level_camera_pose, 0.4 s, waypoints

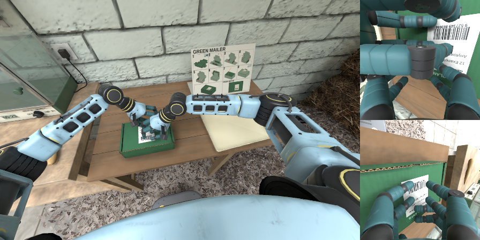R -145 488 272, -63 77 -13, -75 -64 -15, 22, tips 19 -19 131, 19 19 131, -19 19 131, -19 -19 131. L -139 485 348, 49 87 10, -85 50 -18, 49, tips 18 33 131, 19 -33 131, -19 -33 131, -19 31 131. Base. Head -12 54. Camera 593, 0 81 59, 100 0 0
R464622318437577487425436485022t500500500i500500500m500500500r500500500 L465621337549587510415550482049t500500500i500500500m500500500r500500500 B500500500 E500500

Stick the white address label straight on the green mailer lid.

R464624318437577487425436485022 L464621337549587509415550482035t500496499i500501500r500514501
